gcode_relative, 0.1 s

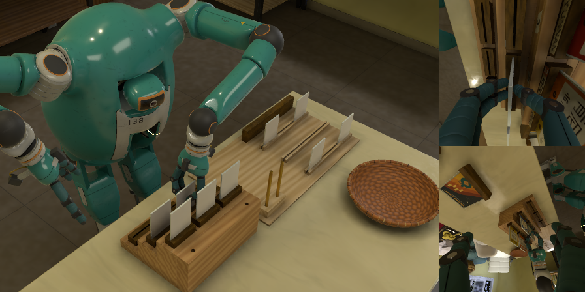R 379 -391 1094, 22 42 -88, -89 45 -1, 126, tips 0 -75 146, 12 74 147, -12 74 147. L 409 -85 909, -2 -21 -98, 100 9 -3, 6, tips 0 11 145, 12 -13 146, -12 -12 146. Base. Camera 1231 -852 2025, -52 56 -64, 70 71 5

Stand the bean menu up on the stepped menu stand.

T2 G91 G1 X0.0 Y0.0 Z0.0 A0.0 B0.0 C0.0 S13.4
